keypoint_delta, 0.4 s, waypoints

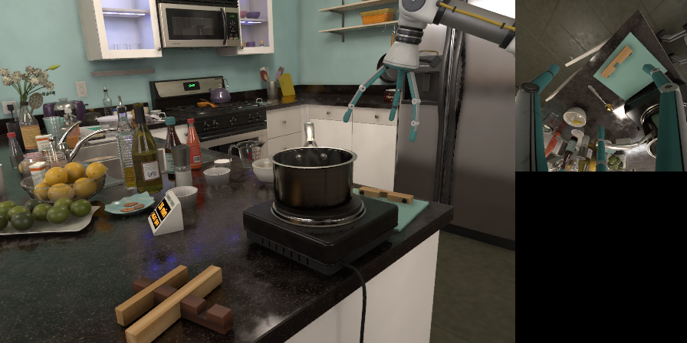R 317 168 961, -19 97 15, -53 2 -85, 175, tips 0 -96 199, 84 48 200, -83 48 200. Base. Camera 371, -2 28 96, 100 5 0

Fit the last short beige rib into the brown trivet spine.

R521615538572512447523504483t500500500i500500500m500500500 B500500500
